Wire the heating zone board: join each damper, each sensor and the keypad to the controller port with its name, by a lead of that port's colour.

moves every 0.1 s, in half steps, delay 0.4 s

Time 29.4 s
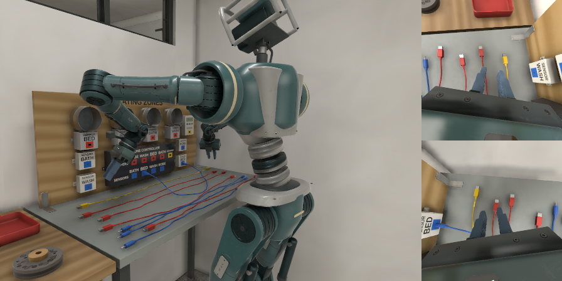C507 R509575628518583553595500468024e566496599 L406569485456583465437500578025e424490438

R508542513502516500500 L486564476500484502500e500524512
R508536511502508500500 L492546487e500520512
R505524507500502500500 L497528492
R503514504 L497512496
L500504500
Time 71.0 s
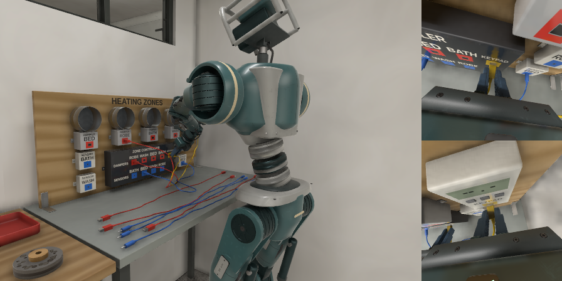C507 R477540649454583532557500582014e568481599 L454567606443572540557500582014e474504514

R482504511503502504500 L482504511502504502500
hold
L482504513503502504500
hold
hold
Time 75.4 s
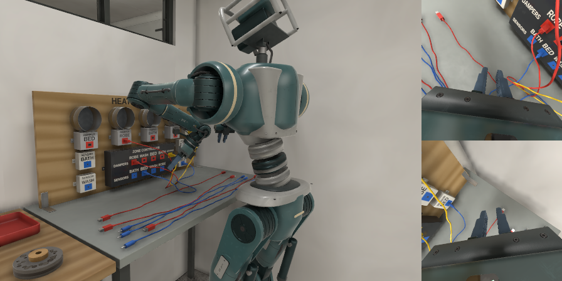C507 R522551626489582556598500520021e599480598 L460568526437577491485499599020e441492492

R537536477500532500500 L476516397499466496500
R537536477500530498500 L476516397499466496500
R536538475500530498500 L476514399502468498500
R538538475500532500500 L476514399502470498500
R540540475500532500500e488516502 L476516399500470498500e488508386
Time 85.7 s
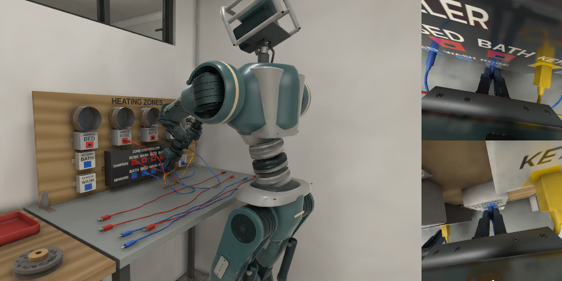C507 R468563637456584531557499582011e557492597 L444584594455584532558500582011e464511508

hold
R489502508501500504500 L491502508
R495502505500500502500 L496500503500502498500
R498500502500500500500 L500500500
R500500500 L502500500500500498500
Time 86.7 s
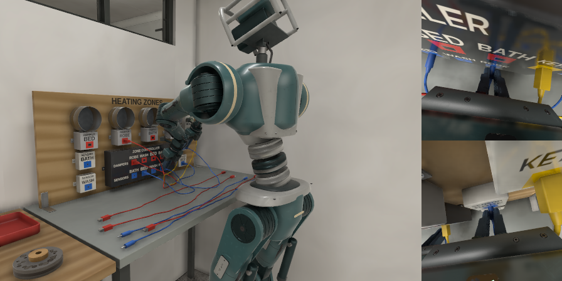C507 R468563637456585530557500582011e559491597 L444584594456584531557500582011e463510507

R502500500500500500500
hold
R508494497 L505492495
R518482489 L520478486
R537470477e542464511 L540468471
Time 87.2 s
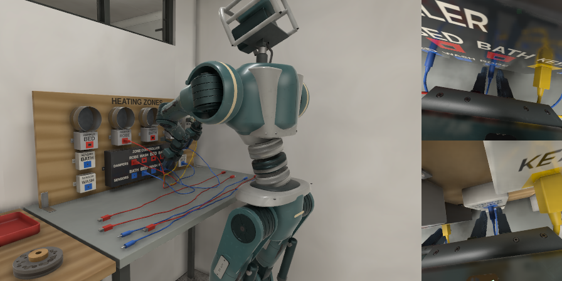C507 R468562637456585529556500583022e559491597 L444584594456584531557500582022e463510507

R555464466 L560466451500498500500
R566470462500508500500 L571472439500490500500
R567482464500520500500 L576482434500482500500
R564492469500528500500 L573492428498476502500
R560498471500532500500 L567498419498472502500
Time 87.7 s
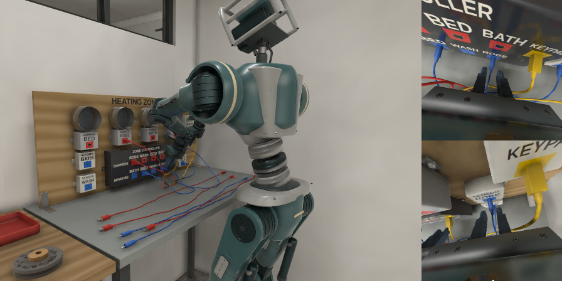C507 R474558634456585530556500583022e564487599 L451579589456584531557500582022e458506505

R558500474500532500500 L554500411500470502500
R555500476500532500500 L534502403500468502500
R553502477500532500500 L512504396500468502500
R551504477500532500500 L492504394500468502500
R551506477500532500500e512496498 L479504392498466502500
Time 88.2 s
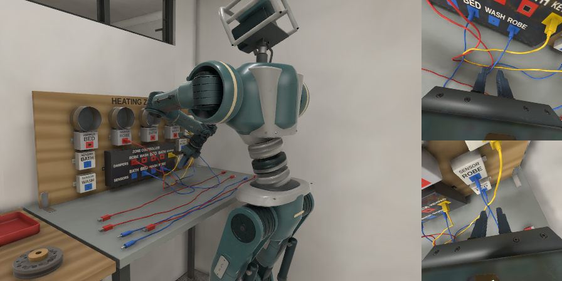C507 R493554624464584541575500566022e582480600 L471575567448583521537500593022e454500503

R551510479500530500500 L473506393498466502500
R551512481500530500500 L471506393498464502500
R550516481500532498500 L472504395498464502500e463514450
R547518480500532498500 L472504395498464502500e465504451
R545520480500532500500 L471506393499464504500e468492455
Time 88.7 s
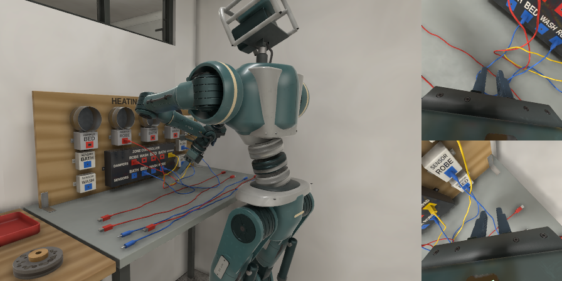C507 R506555618476584549590500544022e587479600 L469576541443582507511499599022e447501497

R548522482502532500500 L472504395499466504500e469490453
R548524484502532500500 L474504395498466502500e467498441
R546524482500530500500 L474504395496464503500e468510431
R546526482500530500500 L474504397496466503500e471510426
R546528482500532500500 L474504397498468502500e474502421
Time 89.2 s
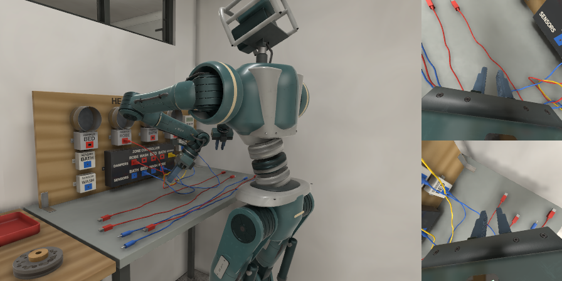C507 R519559612492583555599500515022e589481600 L461577512442580488478499598022e436502483

R546530484500532498500 L474502397498468502500
R548530482500530498500 L476502397498468502500
R549530479502530500500 L476502397498468502500
R550532481502532500500 L476504399496470503500
R550534481500532500500 L476504399496472503500e502496386
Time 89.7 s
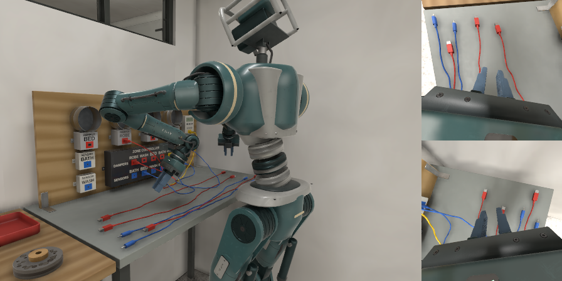C507 R534567607510583555598500482022e590487601 L453578480448579467446500584022e426502459

R550540483500532500500 L474510399498472500500e514492382
R552546485500532498500 L475518401498474500500e521488385
R543550490500524498500 L478526419498480502500e527504408
R528548499500512500500e511536496 L484536444498490502500e522516439
R517536503e513532496 L489534470498496500500e513516469
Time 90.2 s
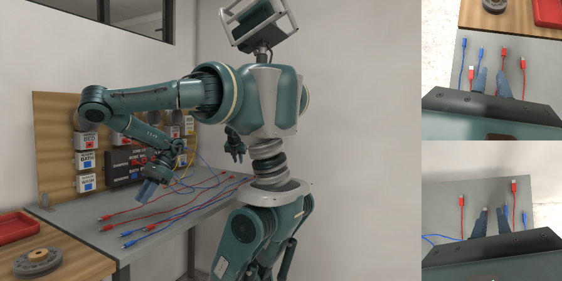C507 R546576602525582551590500456022e591491601 L447579454457577453426500567022e425501435

R509524505 L492524487e505510493
R503512504500500500500 L497512496
L500506500
L500502500
hold
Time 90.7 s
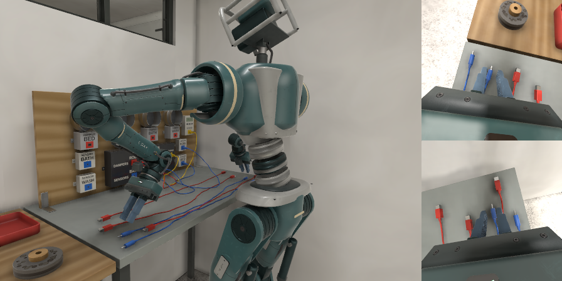C507 R555587601533582547582500443022e593499600 L442587438463576447418500557022e430502414

hold
hold
R500510500 L502510502500506500500
R500522500 L505520503502512500500
R500528500 L503528504500514500500
R500530498 L500530502500514500500e503524506
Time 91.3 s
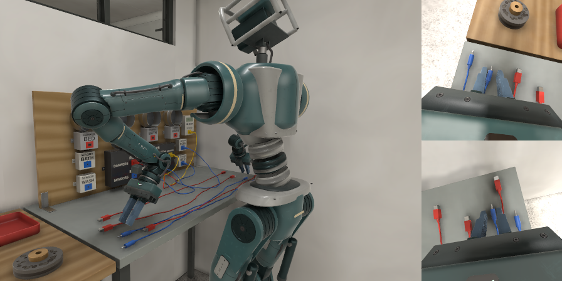C507 R555588601533582547582500443022e593500600 L442588438463576447418500557022e430503414

R498528498 L500526502e504520499
R500520500 L500520498
R500512500 L500512500
R500506500 L502506500
hold
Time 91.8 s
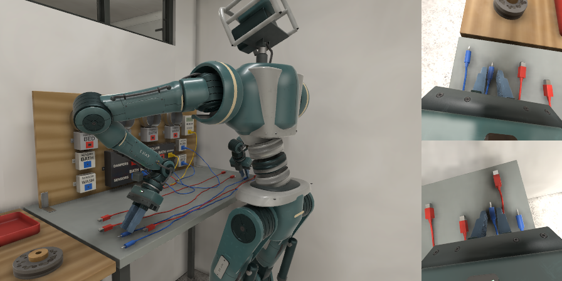C507 R555595601533582547582500443022e591503600 L442594438458577451425500566022e430507416

hold
R500502500500502500478 L502504500500500500478
hold
hold
L498504502
hold
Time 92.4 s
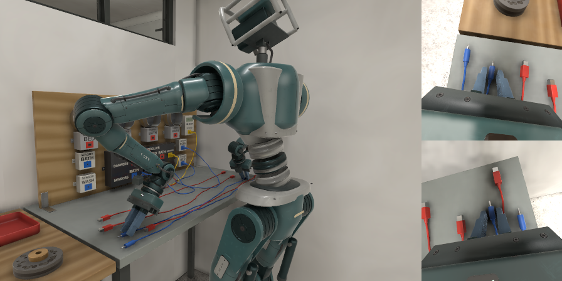C507 R555597601533582547582500443020e589505600 L442596438457576451425500566022e430508417

hold
R495480497 L501484506502500498500
R488458492500496500500 L502464512504502497500
R469440483500484500500 L502450522505514495500
R449436474500470500500 L496448535505526495500
R432452469500464500500 L489460544505532493500
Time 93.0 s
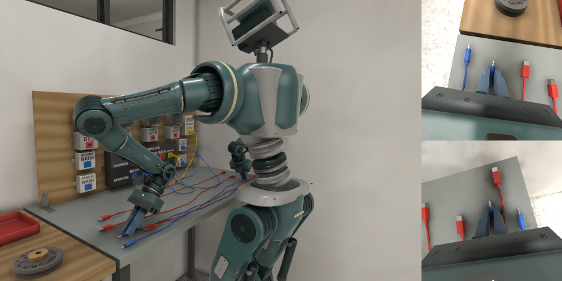C507 R555597601533582547582500443011e589505600 L442596438457576451425500566011e430509417

R422474469500464500500 L485472551505534493500
R420488471500464500500 L481480554505534495500
R420494473500464500500 L481486554503534495500
R423496475500464500500 L481492552502532498500
R425498475500464500500 L479494552502532498500
